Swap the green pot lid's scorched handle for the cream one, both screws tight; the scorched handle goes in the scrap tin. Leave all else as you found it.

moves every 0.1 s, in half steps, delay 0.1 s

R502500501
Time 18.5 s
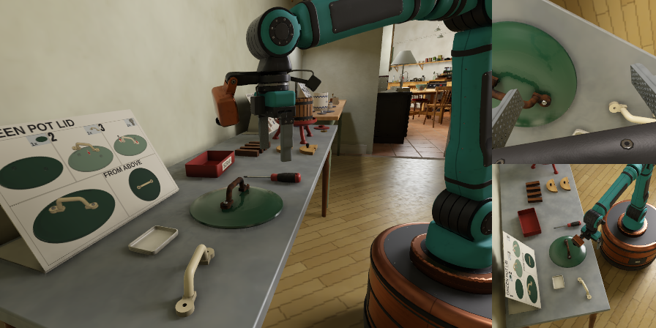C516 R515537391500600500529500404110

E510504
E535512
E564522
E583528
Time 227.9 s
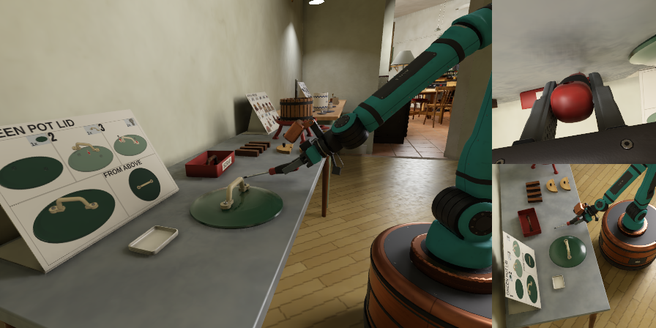C516 R532570462423556530463499407032

R506536500
R504524500
R503512501
hold
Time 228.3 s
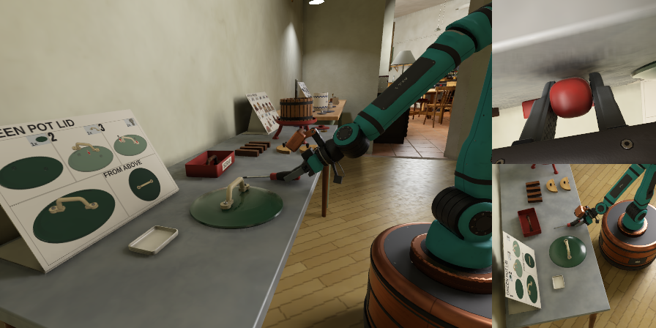C516 R533577461423557530464500407032

R501506502
hold
hold
R501506502499498498518
hold
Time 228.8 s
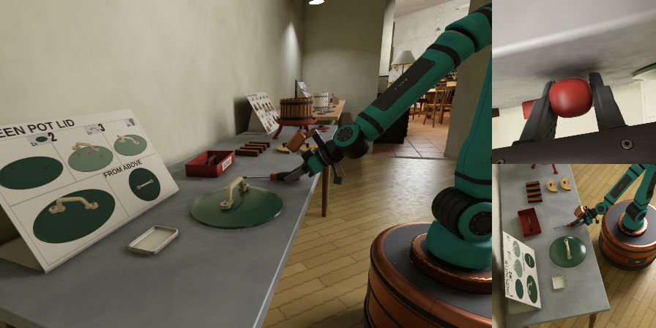C516 R533577461423556530464500407042

R501504502499500498500
hold
hold
hold
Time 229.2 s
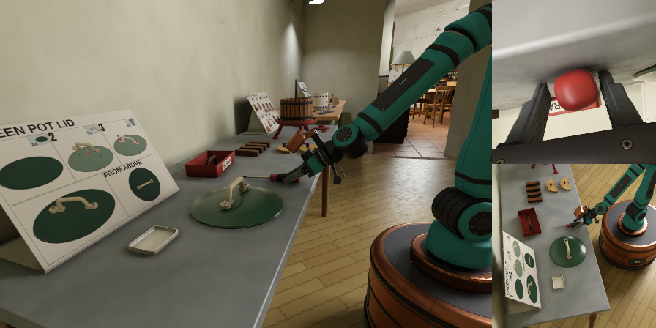C516 R532577462423557530464500407050

R502488499
R502472499
R503454501499500496500
R503444501498500494500
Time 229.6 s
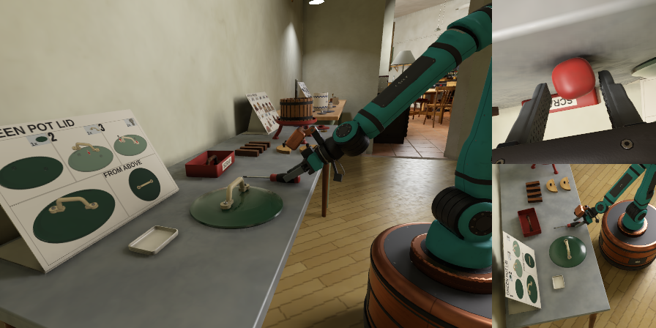C516 R533574461424557529464500407050

R503440501497500493500
R502442499497500493500
R502450499496500489500
R504460499495500487500
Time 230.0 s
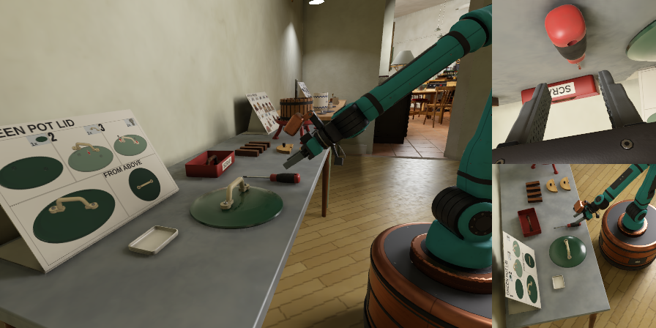C516 R533562462427562528464500407050

R504468499494500485500
R506464498493500481500
R506456498491500478500
R507438497488500468500
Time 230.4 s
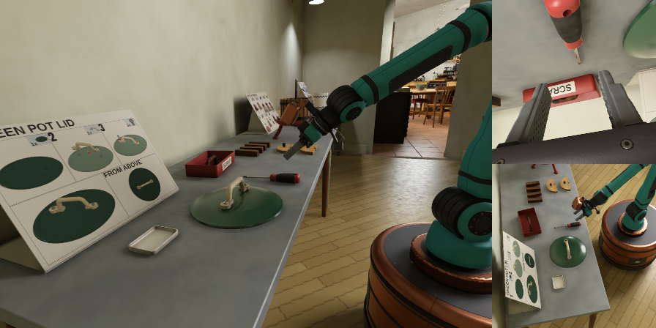C516 R533556461434570526463500407050

R509414496482500455500
R510406494482500453500
R509426494485498463500
R507456497491498478500
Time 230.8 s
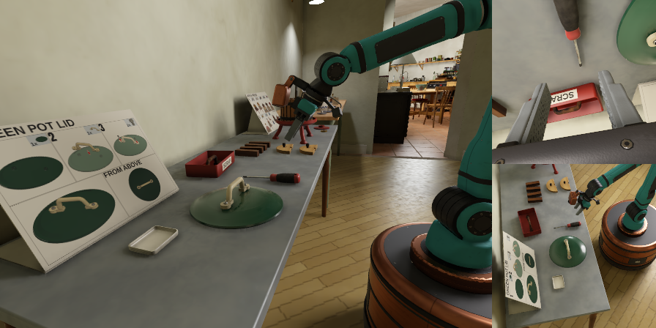C516 R535540461454587518464500407050

R504482500496500489500
hold
hold
hold
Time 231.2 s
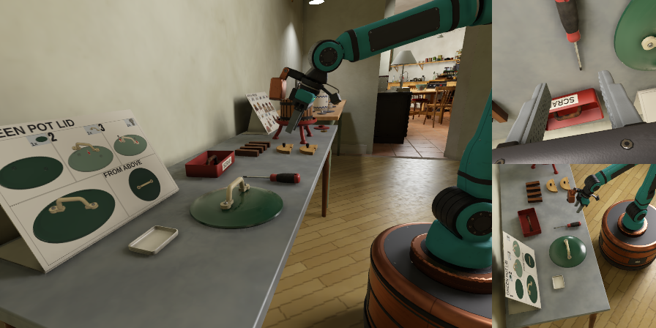C516 R535536460461591515464500407050

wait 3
R500502500
hold
hold
R503502501
hold
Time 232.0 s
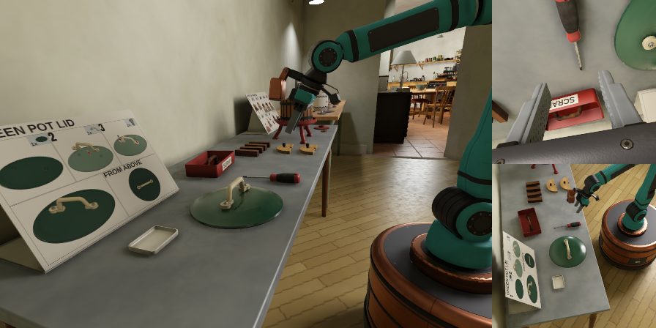C516 R535536460461591515464500407050

hold
hold
hold
hold
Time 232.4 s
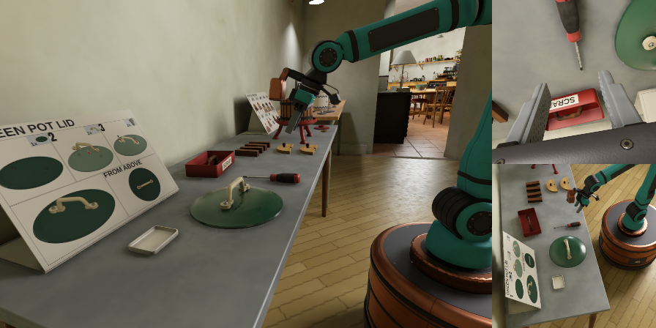C516 R535537461461591515464500407050

hold
hold
hold
hold
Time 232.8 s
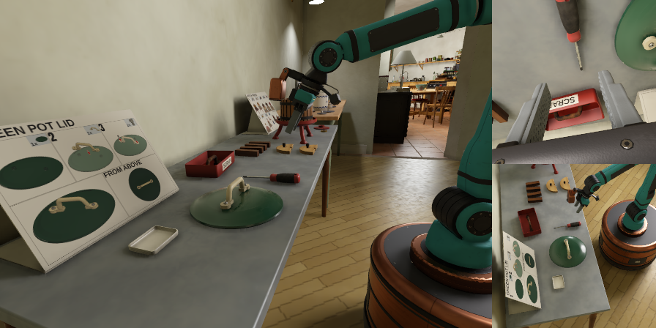C516 R535537461461591515464500407050

done
